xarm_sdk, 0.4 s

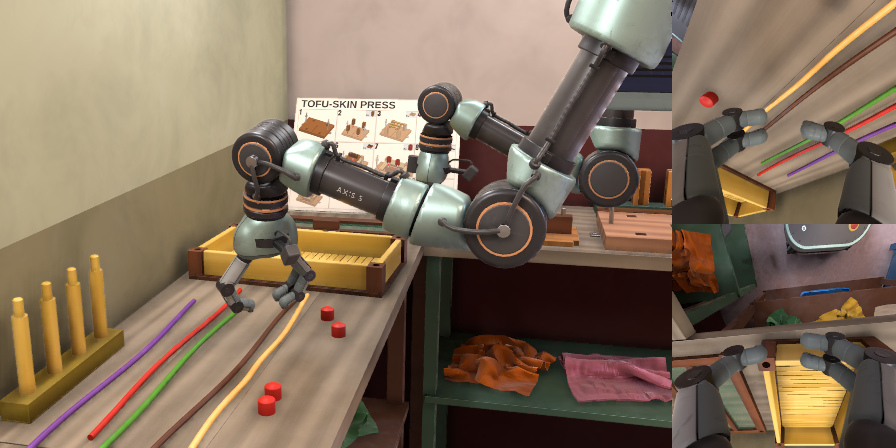R 388 -219 887, 9 -2 -100, 0 100 -2, 32, tips 0 -25 129, 12 24 130, -12 24 130. L 537 227 875, 9 -16 -98, 71 70 -5, 32, tips 0 25 129, 12 -24 131, -12 -24 131. Base. Camera 143 1219 1278, 27 -93 -26, -96 -28 0
right.set_servo_cartesian([387.9, -219.3, 887.3, -179.0, 5.3, -179.9])
right.set_gripper_position(218)
right.move_thumb(0.0, -25.5, 129.2)
right.move_index(11.5, 23.9, 130.5)
right.move_middle(-11.5, 23.9, 130.5)
left.set_servo_cartesian([536.7, 227.4, 875.1, -177.2, 10.2, 135.0])
left.set_gripper_position(219)
left.move_thumb(0.0, 25.3, 129.3)
left.move_index(11.5, -24.3, 130.9)
left.move_middle(-11.5, -24.2, 130.7)
base.move(0.0, 0.0, 0.0)

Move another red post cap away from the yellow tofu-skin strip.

right.set_servo_cartesian([388.4, -220.4, 887.1, -179.0, 5.3, -179.9])
right.set_gripper_position(215)
right.move_thumb(0.0, -25.4, 129.1)
right.move_index(11.5, 24.0, 130.3)
right.move_middle(-11.5, 24.0, 130.3)
left.set_servo_cartesian([537.3, 226.2, 875.5, -177.3, 10.2, 135.0])
left.set_gripper_position(220)
left.move_thumb(0.0, 26.0, 129.4)
left.move_index(11.5, -24.4, 130.8)
left.move_middle(-11.5, -24.3, 130.6)
base.move(-35.0, 81.9, 2.7)
